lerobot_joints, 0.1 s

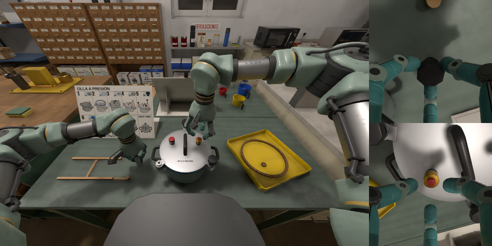R joints 111 23 -101 106 -102 99 -166, 447 -61 205, 0 0 -100, 81 59 0, 37, tips 0 -27 146, 23 13 146, -23 13 146. L joints 77 49 -85 121 -135 110 127, 417 215 52, 0 0 -100, -1 100 0, 30, tips 0 23 146, 20 -12 146, -20 -12 146. Torso joints 325. Base. Head 0 42. Camera 110 1 566, 74 0 -68, 0 -100 0
{"right_j1.pos": 111.3, "right_j2.pos": 22.7, "right_j3.pos": -100.9, "right_j4.pos": 106.1, "right_j5.pos": -102.2, "right_j6.pos": 99.2, "right_j7.pos": -166.4, "right_grip.pos": 26, "right_thumb_x.pos": 0.0, "right_thumb_y.pos": -26.6, "right_thumb_z.pos": 146.3, "right_index_x.pos": 22.9, "right_index_y.pos": 13.2, "right_index_z.pos": 146.1, "right_middle_x.pos": -22.9, "right_middle_y.pos": 13.2, "right_middle_z.pos": 146.2, "left_j1.pos": 77.3, "left_j2.pos": 48.6, "left_j3.pos": -85.0, "left_j4.pos": 121.2, "left_j5.pos": -135.3, "left_j6.pos": 109.8, "left_j7.pos": 127.4, "left_grip.pos": 21, "left_thumb_x.pos": 0.0, "left_thumb_y.pos": 22.5, "left_thumb_z.pos": 146.0, "left_index_x.pos": 19.6, "left_index_y.pos": -11.7, "left_index_z.pos": 145.6, "left_middle_x.pos": -20.1, "left_middle_y.pos": -11.6, "left_middle_z.pos": 145.9, "t1.pos": 325.1, "forward.pos": 0.0, "left.pos": 0.0, "turn_left.pos": 0.0, "pan.pos": 0.0, "tilt.pos": 42.3}

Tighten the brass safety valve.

{"right_j1.pos": 111.3, "right_j2.pos": 22.7, "right_j3.pos": -100.9, "right_j4.pos": 106.1, "right_j5.pos": -102.2, "right_j6.pos": 99.1, "right_j7.pos": -166.4, "right_grip.pos": 26, "right_thumb_x.pos": 0.0, "right_thumb_y.pos": -26.8, "right_thumb_z.pos": 146.4, "right_index_x.pos": 22.9, "right_index_y.pos": 13.1, "right_index_z.pos": 146.0, "right_middle_x.pos": -23.1, "right_middle_y.pos": 13.4, "right_middle_z.pos": 146.3, "left_j1.pos": 83.6, "left_j2.pos": 46.3, "left_j3.pos": -81.5, "left_j4.pos": 124.6, "left_j5.pos": -131.3, "left_j6.pos": 117.5, "left_j7.pos": 132.3, "left_grip.pos": 10, "left_thumb_x.pos": 0.0, "left_thumb_y.pos": 10.9, "left_thumb_z.pos": 140.9, "left_index_x.pos": 5.0, "left_index_y.pos": -3.6, "left_index_z.pos": 139.0, "left_middle_x.pos": -5.3, "left_middle_y.pos": -2.9, "left_middle_z.pos": 138.0, "t1.pos": 325.2, "forward.pos": -0.1, "left.pos": 0.1, "turn_left.pos": 0.0, "pan.pos": -0.1, "tilt.pos": 42.3}
